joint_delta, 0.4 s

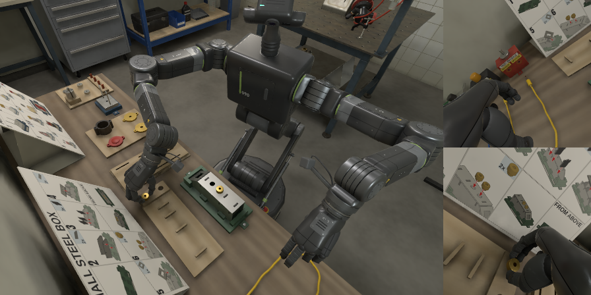R joints 102 20 -98 81 59 -75 80, 632 -65 884, 1 0 -100, 98 -20 1, 20, tips 15 29 125, 24 62 125, 7 64 125, -10 40 66, -21 39 59. L joints 127 71 -107 96 90 -65 17, 537 394 1003, 0 0 -100, -99 15 0, 66, tips 15 -6 124, 24 -87 126, 6 -88 125, -10 -40 66, -21 -40 59. Torso joints 209. Base. Camera 837 361 1598, -55 -37 -75, -60 80 4

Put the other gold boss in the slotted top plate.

R500500500500500500500483t501511497i499498499m499496499r500500497l500500498 L500500500500500500500499t500500500i500499500m500500500r500500499l500500500 B500500500
